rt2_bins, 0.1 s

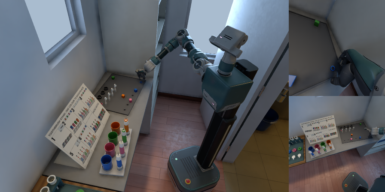R 330 -575 41, 1 1 -100, 19 -98 0, 18, tips 17 24 106, 17 70 108, 7 44 74, -10 40 66, -21 39 59. Base. Camera 749 643 1002, -26 -70 -66, -94 33 2

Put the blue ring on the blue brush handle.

0 127 127 127 128 128 127 207 128 128 128 128 128 128 128 128 128 128 128 128 128 128 128 128 128 128
